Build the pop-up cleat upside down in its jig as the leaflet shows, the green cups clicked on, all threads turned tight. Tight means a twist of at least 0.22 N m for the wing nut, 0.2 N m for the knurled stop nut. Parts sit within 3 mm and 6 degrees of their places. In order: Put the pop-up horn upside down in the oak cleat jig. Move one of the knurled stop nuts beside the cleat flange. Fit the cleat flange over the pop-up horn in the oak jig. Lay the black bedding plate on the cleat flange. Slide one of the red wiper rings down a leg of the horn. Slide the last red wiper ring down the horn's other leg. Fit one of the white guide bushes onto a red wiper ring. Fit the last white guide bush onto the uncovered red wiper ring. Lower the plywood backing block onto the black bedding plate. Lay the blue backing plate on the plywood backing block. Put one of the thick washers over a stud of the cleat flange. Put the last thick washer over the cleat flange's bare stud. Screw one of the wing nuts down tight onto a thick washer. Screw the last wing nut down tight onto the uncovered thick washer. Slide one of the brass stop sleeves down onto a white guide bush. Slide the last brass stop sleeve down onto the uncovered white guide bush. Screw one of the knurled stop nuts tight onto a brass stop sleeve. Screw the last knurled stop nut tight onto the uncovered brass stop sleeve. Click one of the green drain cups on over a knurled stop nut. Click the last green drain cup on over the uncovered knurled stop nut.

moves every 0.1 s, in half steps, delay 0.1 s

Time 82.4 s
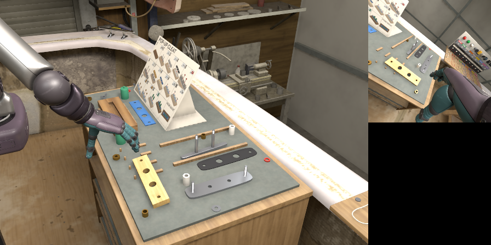C531 R452634438500600500591500541096t515488623i521606624m504606625r487607622l472604602e364528451

hold
hold
hold
hold
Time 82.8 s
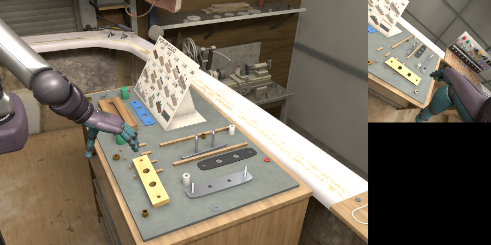C531 R452634438500600500591500541096t515488623i521606624m504606625r487607622l472604602e364529451

hold
R498504501
R498516501e500518500
R498534501e500536500
R498552501e502552499
R498566501e504560492
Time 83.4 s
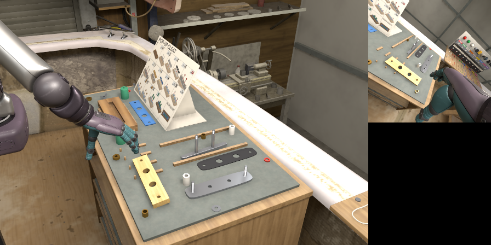C531 R452636438500600500591500541096t515488623i521606624m504606625r487607622l472604602e365531450

R500566500e502560493
R500562500e502560496
R500558500e500558500
R498556501e500558500
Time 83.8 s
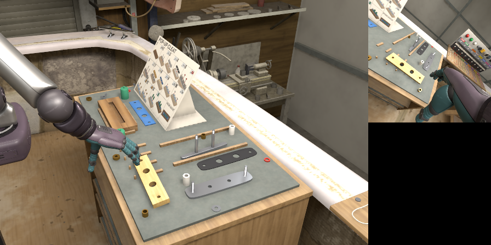C531 R452647438500600500591500541096t515488623i521606624m504606625r487607622l472604602e365540450

R498556501e500556500
R497554500e500556500
R497554500e498556501
R498546501e496554508
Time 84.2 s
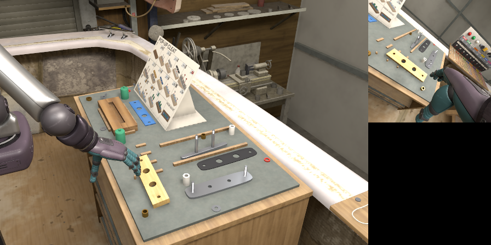C531 R452656438500600500591500541096t515488623i521606624m504606625r487607622l472604602e365549449

R498532501e496542511
hold
hold
hold
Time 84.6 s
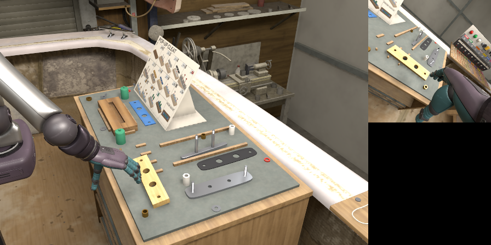C531 R452662438500600500591500541096t515488623i521606624m504606625r487607622l472604602e364556451

hold
hold
Rr500498500
Ri501500500m501500500r500475500l501490505
Ri502500500m502500500r501445484l504460505
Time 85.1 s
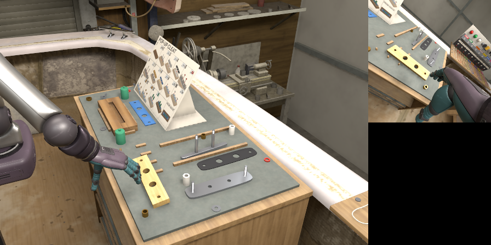C531 R452662438500600500591500541096t515488623i521606624m504606625r487604622l472604602e364556451

Ri502500500r502442458l507438483
Rr502465448l506450456
Rr501489468l503478457
Rl500499478
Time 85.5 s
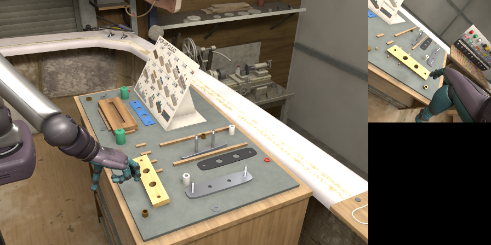C531 R452662438500600500591500541096t515488623i523605624m506606625r489541581l478540585e364556451

Rr501500498l500501494
R502496503500502500500t500506501i500491501m500493500r500500495l500501496
R511484514500508500500t500512501i500485501m500488500
R524474532500518500500t500513501i501487500m500488500r500500497
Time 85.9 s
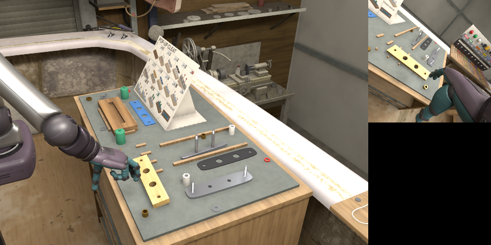C531 R452662438500600500591500540094t515492624i523599625m506602625r490540568l478539561e364556451

R548478564500536497500t500513500i501489500m500488500
R567490587500550497500t500513500i500488500m500488500
R573500595500554497500t500513500i500488500m500488500
R569504590499550498500t500512500i500488500m501488500e541494559
